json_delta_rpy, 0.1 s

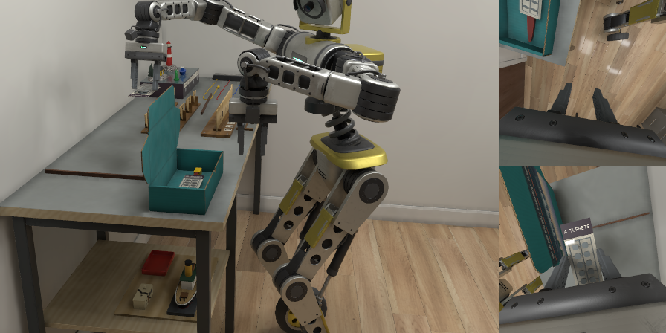R 546 -95 1047, 11 23 -97, 91 -42 1, 51. L 340 300 970, 0 0 -100, -95 32 0, 40. Base. Camera 711 1482 1405, -28 -89 -36, -96 29 3

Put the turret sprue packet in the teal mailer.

{"right": {"position": {"x": -9.2, "y": 14.8, "z": 14.2}, "grip": 0.45}}
